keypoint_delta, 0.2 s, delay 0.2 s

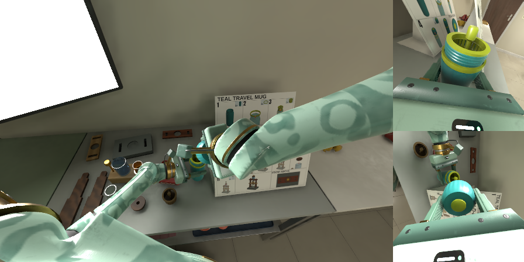R 35 349 257, -19 81 56, -25 -59 77, 68. L 16 568 346, 91 24 33, 34 0 -94, 67. Base. Head 22 46. Camera 669, 0 72 70, 100 0 0

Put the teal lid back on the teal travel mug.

R512510495473491502483505484 L500439495493515512506488492
